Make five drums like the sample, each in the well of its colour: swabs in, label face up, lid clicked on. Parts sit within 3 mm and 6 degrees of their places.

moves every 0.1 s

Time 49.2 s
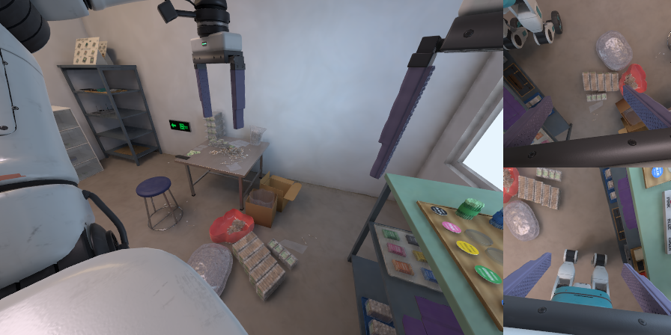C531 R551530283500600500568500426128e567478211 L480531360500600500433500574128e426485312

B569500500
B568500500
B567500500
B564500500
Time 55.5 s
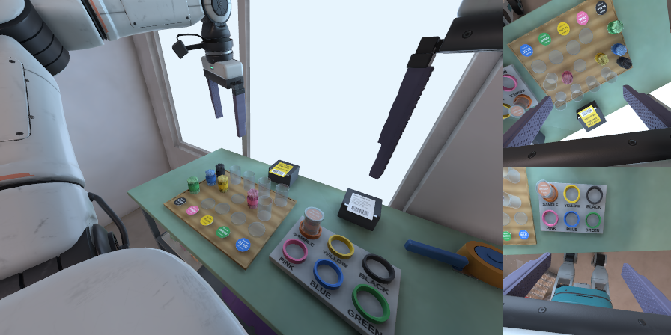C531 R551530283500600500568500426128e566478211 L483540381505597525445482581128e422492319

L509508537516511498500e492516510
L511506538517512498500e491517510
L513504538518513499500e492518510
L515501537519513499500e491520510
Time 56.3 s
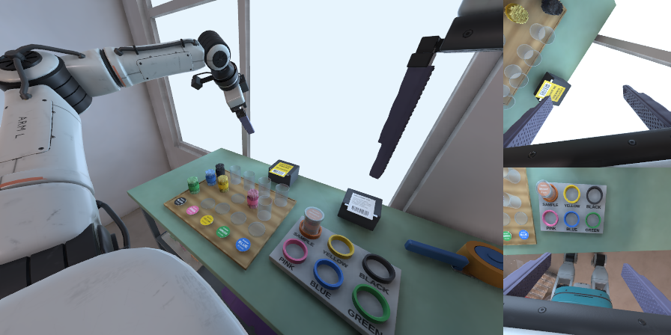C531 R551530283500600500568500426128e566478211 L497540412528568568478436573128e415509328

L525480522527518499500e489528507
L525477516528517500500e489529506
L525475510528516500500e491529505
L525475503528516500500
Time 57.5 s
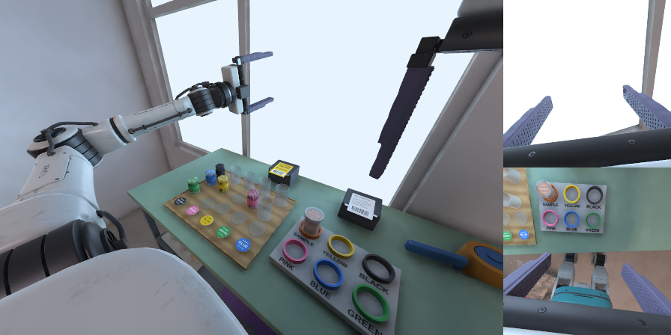C531 R551530283500600500568500426128e566478211 L517508413577480561489402482128e405539329

L506493485511512499500e500514501
Re500499500 L511501482510514503500e503513503
L513507481509514505500
L517513478508515507500
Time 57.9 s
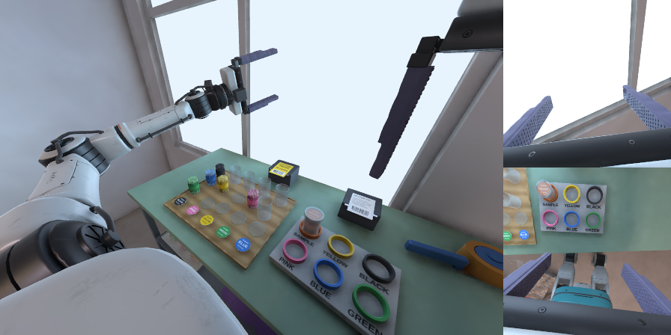C531 R551530283500600500568500426128e566478211 L521507406587474541486406470128e407545331

L518520477507515509500
L519526476506514511500
L519531477505514513500
L518534478504514515500e511502508
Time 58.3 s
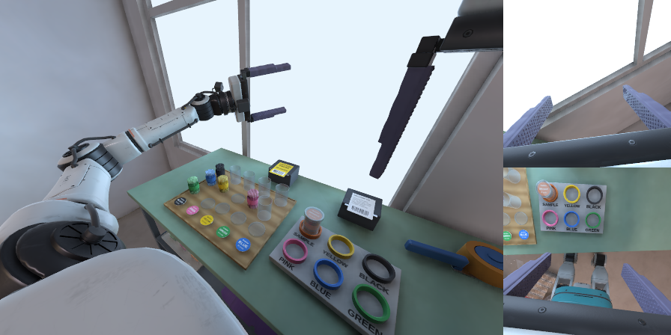C531 R551530283500600500568500426128e566478211 L529518395597486519494407464128e411549333

L516538480503513517500e510498507
L512539481502511519500e512499508
L509542484502510521500e513500508
L505543488502509521500e513496508
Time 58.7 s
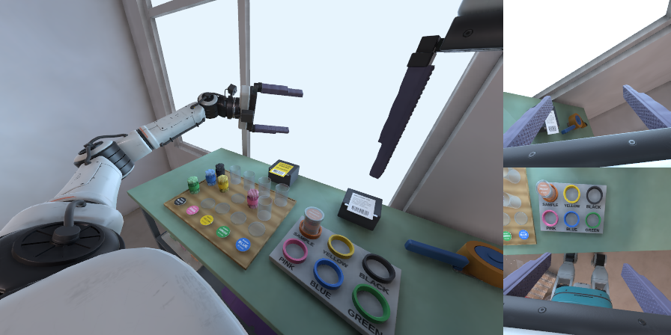C531 R551530283500600500568500426128e566478211 L535535387599514501513410459128e416548337

L501542491502507522500e513494508
L496540495502505523500e512493507
L491537498501504523500e513493507
L486534502501502523500e511491506
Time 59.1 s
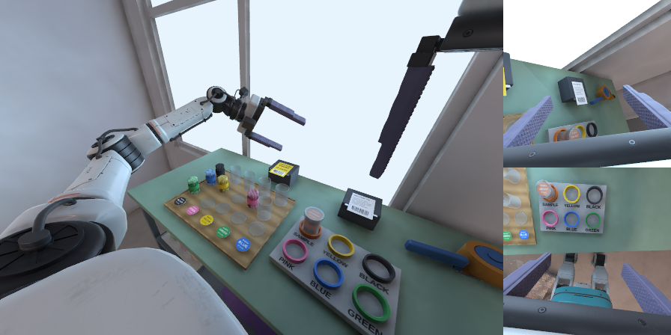C531 R551530283500600500568500426128e566478211 L533553385589546494539420455128e422546340

L482531506502500523500e510489506
Re501500500 L478526509502498523500e510488504
L474522510502497522500e509488503
L472517512502495521500e509487503
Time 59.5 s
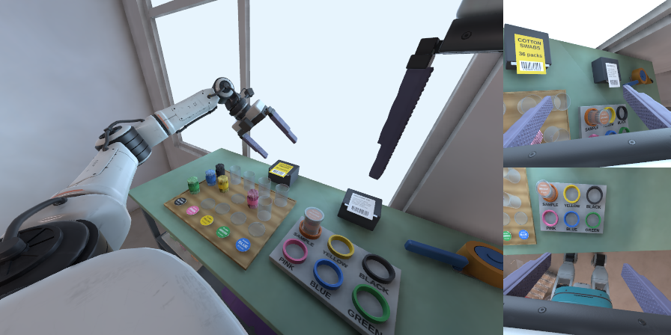C531 R551531283500600500568500426128e567478211 L524565388568573498564439454128e426541342

L470512514502494520500e508487502
L468508514503494519500e507487502
L467504514503493518500e507487502
L468501513503492517500e506487501
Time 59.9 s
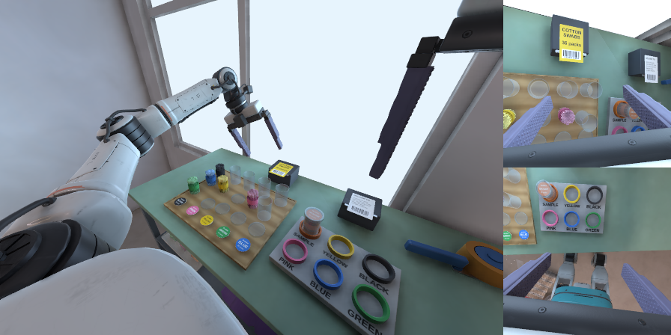C531 R551530283500600500568500426128e567478211 L510569394544589506583462459128e429535342

L469498512503491515500e505488501
L470495511503491514500e504489500
L471494510502492513500e504489499
L473493509502492511500e503490499
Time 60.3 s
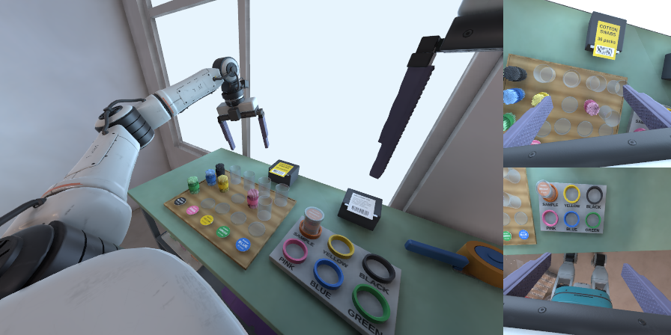C531 R551530283500600500568500426128e567478211 L496567400523596514594482470128e430530342

L476492507502493509500e501493499
L479493506502494508500e501493499
L482493505502494507500e501494499
L485494503502495506500e502493500
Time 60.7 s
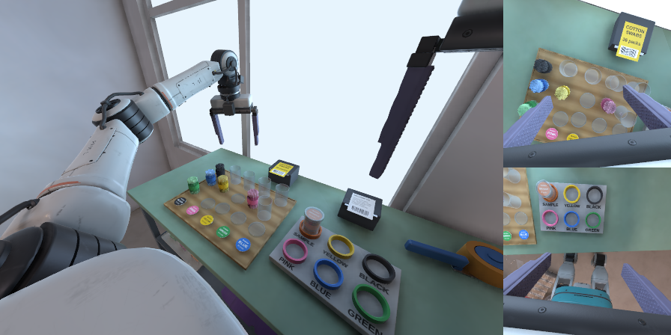C531 R551530283500600500568500426128e567478211 L487564402509598519598495480128e431527342

L489495502501497505500
L492496502501498503500
hold
L499500500
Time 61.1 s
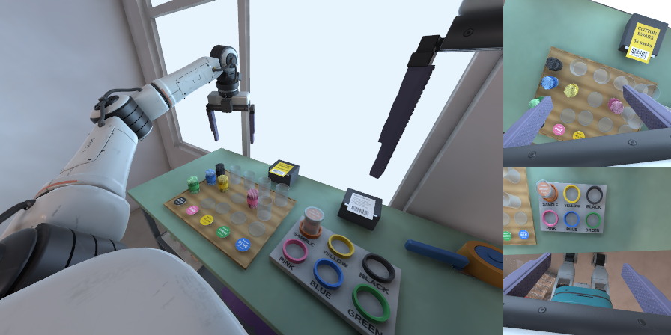C531 R551530283500600500568500426128e567478211 L483562403504598521599500483128e431525341

hold
hold
R505503493500501500500 L499510505500499501460
R512506484500502500500 L498521511500499501460
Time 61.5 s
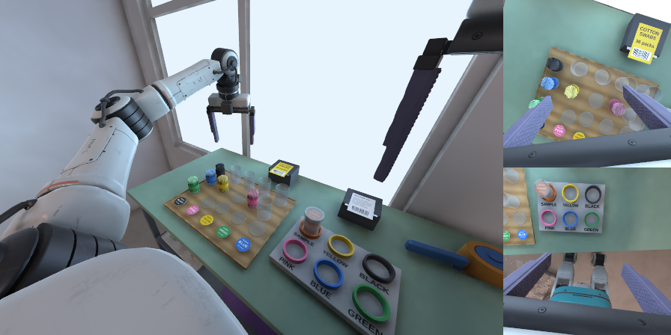C531 R553531281500600500567500426128e568478210 L483565405503598521599500484128e431526341

R520509475500504500500e517497472 L498531517499499500460
R525511468500505500500e519498465 L497536521500498500500
R526512465500505500500e520501463 L496540523501498500460
R526513465499505500500e519504464 L496540523501498500474
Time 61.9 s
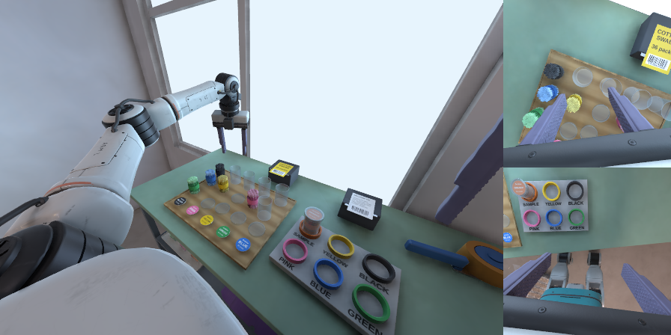C531 R563536267500600500561500421128e576478195 L481581414502598520599501486068e433530343

R526512466499505500500e517505464 L497540522500498500500
R526512465499505500500e516507464 L497538521
R526512465500505500500e521514465 L497531518501499499500
R526512465500505500500e523520466 L498523513
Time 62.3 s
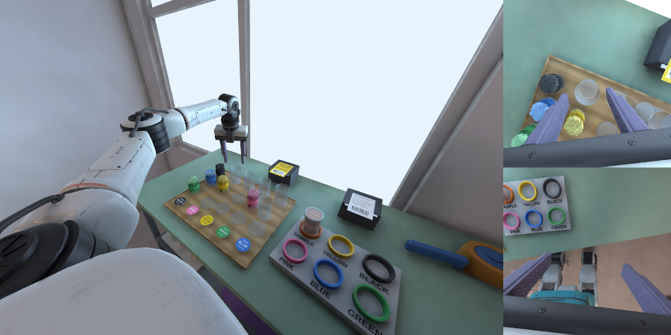C531 R575542252500600501555501417128e584482179 L480596422502598520599500489068e439535345

R527513465499506500500e519519467 L499512507501499500500
R527513465499506500500e513517467
R526512465499505500500e515522467
R526512465499505499500e516528469
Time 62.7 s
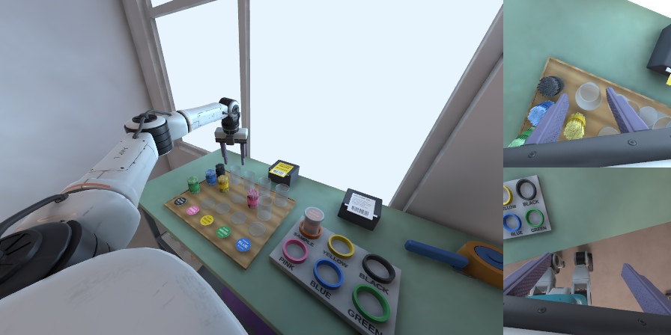C531 R586547236500600500548500412128e592491164 L480598423502598520599500489068e440536345

R527513466499505499500e512528469
R526513466500505500500e507526468
R526512465500505500500e504525469
R526512465499505500500e505530472
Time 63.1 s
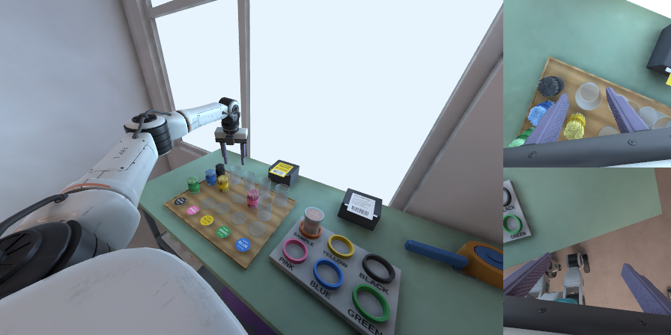C531 R598553221500600501541501409128e595503150 L480598423502598520599500489068e440536345

R526513465499505500500e506535475
R527513466499505499500
R527512465499505499500
R525512466499505500500
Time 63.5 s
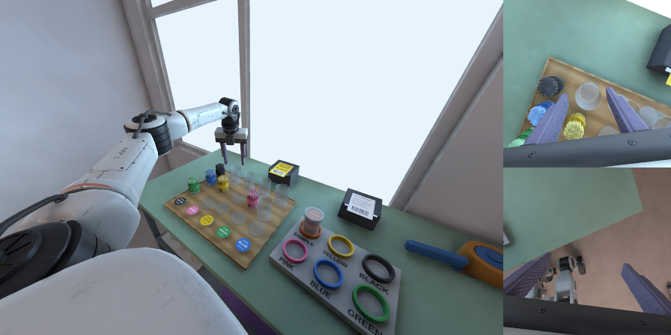C531 R609559206500600500534500406128e597518138 L480598423502598520599500489068e440536345

R520510473499505500500
R515507481
R508503490499501499500
hold
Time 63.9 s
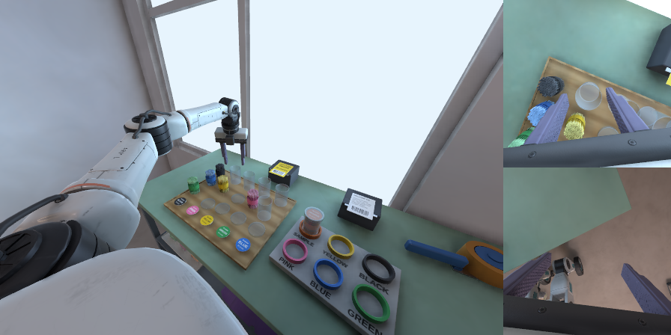C531 R614561198500600500530500405128e595526134 L480598423502598521599500489068e440536345

hold
hold
hold
L501507500
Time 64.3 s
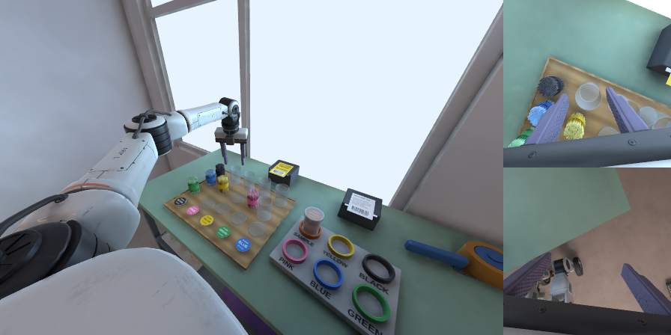C531 R614561198500600500530499405128e596526134 L480598423502598521599500489068e440536345

L502514499
L501518499
L500517500
L500516500
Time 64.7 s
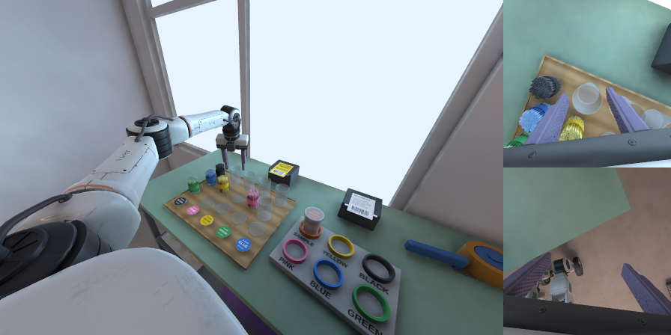C531 R614561199500600499530499405128e596526134 L481606423502598520599500489068e440538345

L500513500
L500507500
L500502500
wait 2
L500500500500500499482
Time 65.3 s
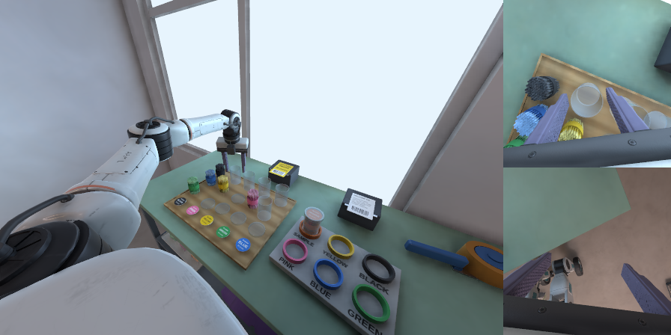C531 R614561199500600499530499405128e596526134 L481609423502598521599500489068e440540346

hold
hold
L500501500
hold
hold
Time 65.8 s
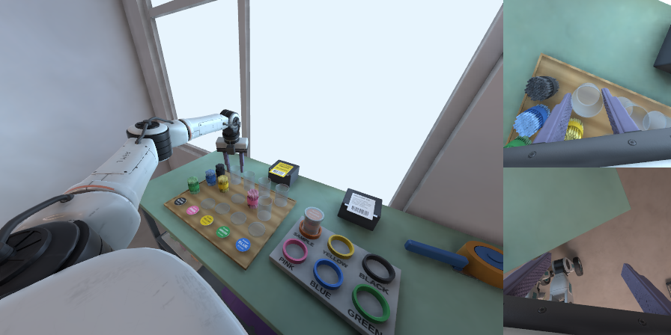C531 R614561199500600500530499405128e596526134 L481609423503598521599499489053e439540345

hold
hold
L500487500500500501500
L500472500500501501500
L503458497500502501500
